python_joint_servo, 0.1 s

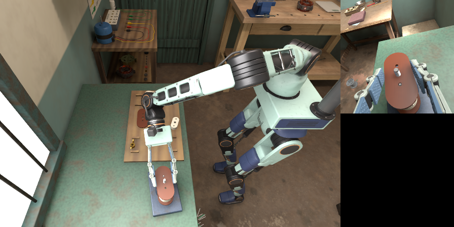R joints -40 70 -44 87 -78 -91 -141, 526 345 114, -15 83 -54, 99 16 -3, 57. Torso joints 412. Base. Camera 533 640 814, -4 -65 -76, -100 2 3
arm.servo_j([-0.707, 1.228, -0.760, 1.513, -1.354, -1.586, -2.456])
arm.gripper.move(0.057)
torso.move(0.412)
base.move(0.000, 0.000, 0.000)

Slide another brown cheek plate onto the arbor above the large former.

arm.servo_j([-0.694, 1.265, -0.740, 1.494, -1.337, -1.573, -2.476])
arm.gripper.move(0.045)
